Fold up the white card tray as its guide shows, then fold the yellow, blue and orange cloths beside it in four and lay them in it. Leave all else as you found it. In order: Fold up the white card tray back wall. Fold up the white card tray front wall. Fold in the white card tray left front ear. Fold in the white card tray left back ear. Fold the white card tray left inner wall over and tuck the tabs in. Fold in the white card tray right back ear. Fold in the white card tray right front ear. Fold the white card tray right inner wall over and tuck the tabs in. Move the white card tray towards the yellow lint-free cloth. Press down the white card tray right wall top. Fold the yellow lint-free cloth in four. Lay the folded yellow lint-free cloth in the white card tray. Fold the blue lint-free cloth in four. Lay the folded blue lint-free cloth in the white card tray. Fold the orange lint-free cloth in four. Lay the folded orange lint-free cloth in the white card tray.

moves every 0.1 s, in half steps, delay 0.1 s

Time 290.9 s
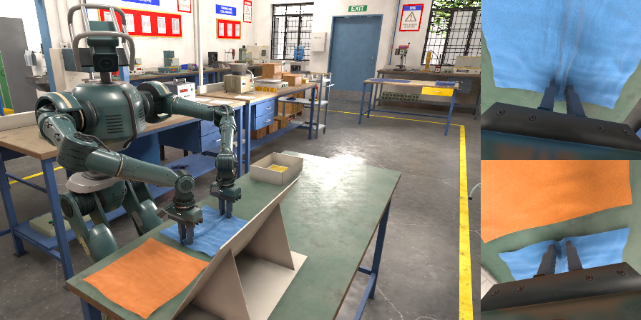C520 R460654479500600500418500557016e398566451 L491653523500600500418501557016e486571593

L499506502
hold
R501506498500500500495 L499506502501500502495
hold
hold
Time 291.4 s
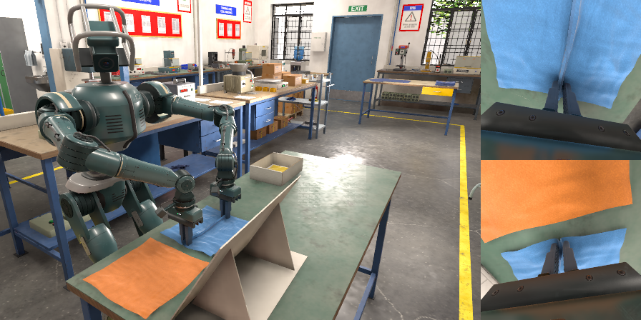C520 R460654479500600500418500557009e398566451 L491653523500600500418501557009e486571593

hold
R500506500500500500497 L499506502500500500497
hold
R500504500500500500505 L499506502502500501505
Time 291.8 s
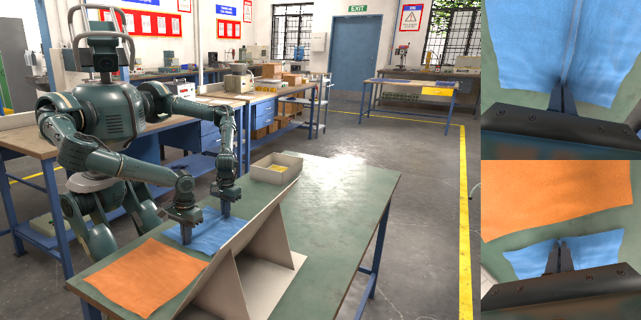C520 R460654479500600500418500557002e398566451 L491653523501600499418501557002e486571593

hold
hold
hold
R498504499502500501497 L499504502499500502497
hold
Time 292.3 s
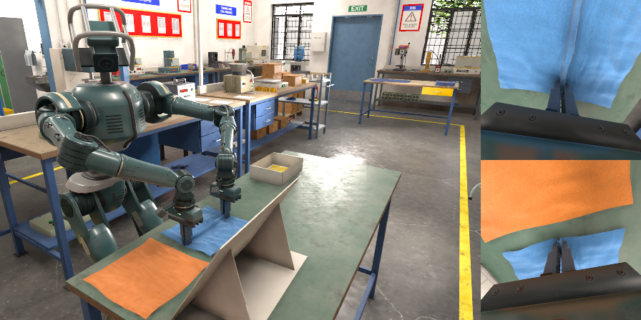C520 R460654479500600499418501557005e398566451 L491653523501600500418500557005e486571593

hold
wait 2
L499504502502498501504
R500504500499500502504
L499504502500500500500
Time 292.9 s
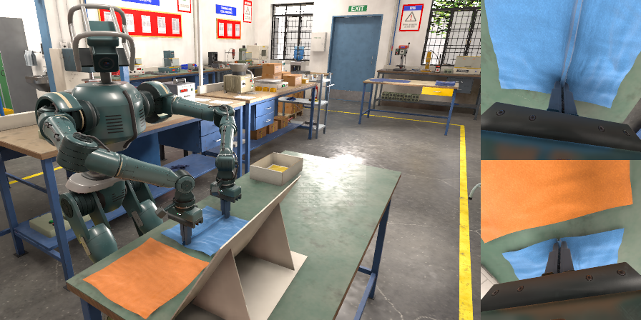C520 R460654479500600500418500557002e398566451 L491653523500600500418500557002e486571593

hold
hold
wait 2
R500496500 L499496502
R498486499 L499488502
